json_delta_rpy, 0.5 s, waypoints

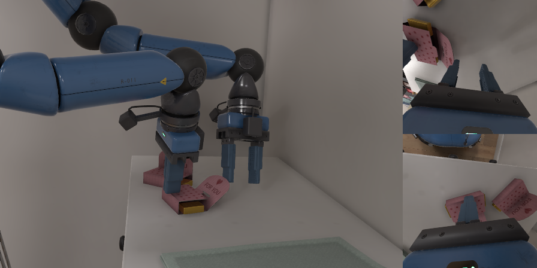R 445 -17 38, -1 26 -97, -17 95 26, 0. L 585 -3 47, -7 -27 -96, 98 17 -12, 48. Camera 306 -757 275, 24 95 -18, 97 -24 5

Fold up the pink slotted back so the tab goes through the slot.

{"right": {"position": {"x": -0.3, "y": -0.2, "z": -3.5}, "rotation": {"roll": -0.1, "pitch": 0.2, "yaw": 0.0}}, "left": {"position": {"x": -15.4, "y": -2.6, "z": 5.3}, "rotation": {"roll": -1.7, "pitch": 10.3, "yaw": -0.1}}}
